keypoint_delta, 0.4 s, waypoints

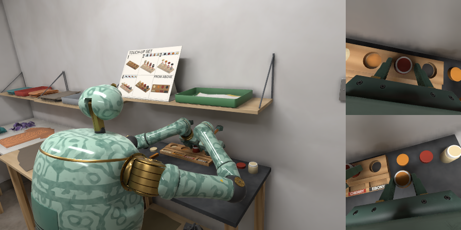R 180 542 1038, 35 83 44, 78 0 -63, 43. L 85 567 1205, 35 82 44, 78 1 -63, 60. Base. Camera 613, -2 28 96, 100 9 0

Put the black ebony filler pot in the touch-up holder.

R496499504507500493492500505 L475472489500500501499500500
